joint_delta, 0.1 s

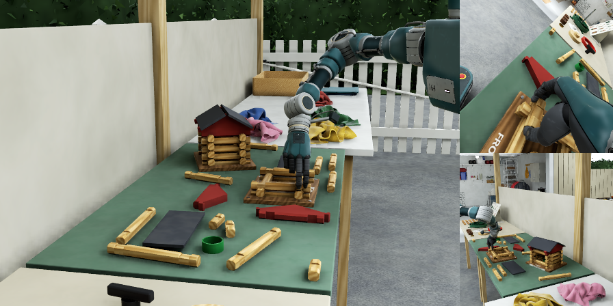R joints 85 73 -118 115 102 -32 -48, 392 -196 63, 0 -2 -100, 28 96 -2, 49, tips 14 15 124, 24 74 125, 6 84 125, -10 43 56, -22 42 50. Torso joints 740. Base. Camera 811 1352 524, -13 -96 -23, -99 14 -1

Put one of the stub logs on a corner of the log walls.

R501500499501497498504486t500502500i500500500m500499500r500500500l501499500
